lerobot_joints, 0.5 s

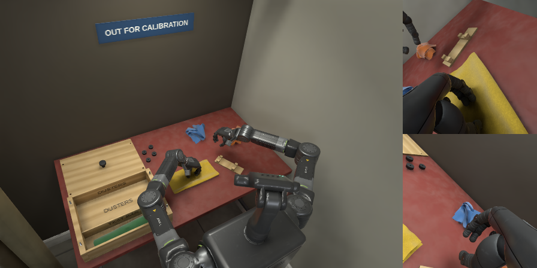R joints 86 58 -93 89 66 -37 28, 606 -302 973, 20 5 -98, 95 25 20, 22, tips 15 28 124, 24 66 125, 6 65 125, -10 40 66, -22 39 60. L joints 73 1 -82 47 100 -58 -53, 539 -103 866, 0 0 -100, -2 100 0, 32, tips 15 -23 124, 23 -70 125, 6 -70 125, -10 -40 66, -22 -39 59. Torso joints 322. Base. Camera -194 369 2026, 60 -41 -69, -49 -87 9
{"right_j1.pos": 85.8, "right_j2.pos": 58.2, "right_j3.pos": -92.6, "right_j4.pos": 89.4, "right_j5.pos": 66.0, "right_j6.pos": -37.0, "right_j7.pos": 28.3, "right_grip.pos": 23, "right_thumb_x.pos": 15.1, "right_thumb_y.pos": 28.4, "right_thumb_z.pos": 124.0, "right_index_x.pos": 23.8, "right_index_y.pos": 65.8, "right_index_z.pos": 125.0, "right_middle_x.pos": 6.2, "right_middle_y.pos": 65.2, "right_middle_z.pos": 125.0, "right_ring_x.pos": -9.8, "right_ring_y.pos": 40.1, "right_ring_z.pos": 65.9, "right_little_x.pos": -21.6, "right_little_y.pos": 39.1, "right_little_z.pos": 59.6, "left_j1.pos": 73.0, "left_j2.pos": 0.6, "left_j3.pos": -81.6, "left_j4.pos": 46.9, "left_j5.pos": 100.1, "left_j6.pos": -57.7, "left_j7.pos": -52.6, "left_grip.pos": 33, "left_thumb_x.pos": 14.7, "left_thumb_y.pos": -23.1, "left_thumb_z.pos": 124.2, "left_index_x.pos": 23.4, "left_index_y.pos": -69.7, "left_index_z.pos": 125.2, "left_middle_x.pos": 6.1, "left_middle_y.pos": -70.0, "left_middle_z.pos": 124.9, "left_ring_x.pos": -9.8, "left_ring_y.pos": -40.2, "left_ring_z.pos": 65.8, "left_little_x.pos": -21.6, "left_little_y.pos": -39.1, "left_little_z.pos": 59.3, "t1.pos": 322.0, "forward.pos": 0.0, "left.pos": 0.0, "turn_left.pos": 0.0}

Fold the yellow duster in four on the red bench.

{"right_j1.pos": 85.8, "right_j2.pos": 58.1, "right_j3.pos": -92.6, "right_j4.pos": 89.3, "right_j5.pos": 66.1, "right_j6.pos": -37.0, "right_j7.pos": 28.2, "right_grip.pos": 23, "right_thumb_x.pos": 15.0, "right_thumb_y.pos": 28.2, "right_thumb_z.pos": 124.1, "right_index_x.pos": 23.6, "right_index_y.pos": 66.2, "right_index_z.pos": 125.0, "right_middle_x.pos": 6.2, "right_middle_y.pos": 65.5, "right_middle_z.pos": 124.6, "right_ring_x.pos": -9.9, "right_ring_y.pos": 40.0, "right_ring_z.pos": 65.9, "right_little_x.pos": -21.3, "right_little_y.pos": 39.2, "right_little_z.pos": 59.1, "left_j1.pos": 72.7, "left_j2.pos": 0.5, "left_j3.pos": -81.6, "left_j4.pos": 46.5, "left_j5.pos": 100.1, "left_j6.pos": -57.6, "left_j7.pos": -53.0, "left_grip.pos": 17, "left_thumb_x.pos": 14.7, "left_thumb_y.pos": -30.7, "left_thumb_z.pos": 124.3, "left_index_x.pos": 23.5, "left_index_y.pos": -61.1, "left_index_z.pos": 125.3, "left_middle_x.pos": 6.1, "left_middle_y.pos": -62.2, "left_middle_z.pos": 124.9, "left_ring_x.pos": -9.8, "left_ring_y.pos": -40.2, "left_ring_z.pos": 65.7, "left_little_x.pos": -21.5, "left_little_y.pos": -39.2, "left_little_z.pos": 59.5, "t1.pos": 321.9, "forward.pos": 0.0, "left.pos": 0.0, "turn_left.pos": 0.0}
